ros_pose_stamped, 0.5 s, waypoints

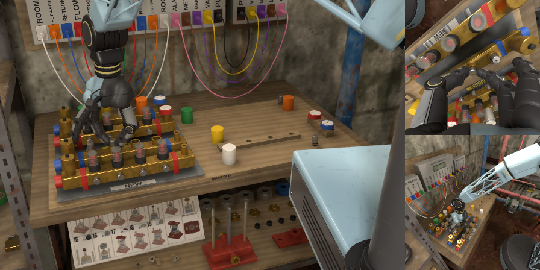R 655 547 97, 3 5 -100, 39 92 6, 12, tips 0 -18 175, 30 95 176, 0 17 178, -30 95 176. Camera -328 396 630, 88 -7 -48, -9 -100 -2
pose: {position: {x: 0.6555, y: 0.5470, z: 0.0969}, orientation: {x: 0.202, y: 0.979, z: 0.028, w: 0.007}}
gripper: {position: 0.0123}
thumb: {thumb_x: 0.0000, thumb_y: -0.0181, thumb_z: 0.1753}
index: {index_x: 0.0303, index_y: 0.0950, index_z: 0.1763}
middle: {middle_x: 0.0000, middle_y: 0.0175, middle_z: 0.1776}
ring: {ring_x: -0.0303, ring_y: 0.0950, ring_z: 0.1762}

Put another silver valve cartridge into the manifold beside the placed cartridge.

pose: {position: {x: 0.6556, y: 0.5473, z: 0.1022}, orientation: {x: 0.202, y: 0.979, z: 0.028, w: 0.007}}
gripper: {position: 0.0181}
thumb: {thumb_x: 0.0000, thumb_y: -0.0229, thumb_z: 0.1755}
index: {index_x: 0.0303, index_y: 0.0958, index_z: 0.1758}
middle: {middle_x: 0.0000, middle_y: 0.0218, middle_z: 0.1779}
ring: {ring_x: -0.0303, ring_y: 0.0960, ring_z: 0.1757}
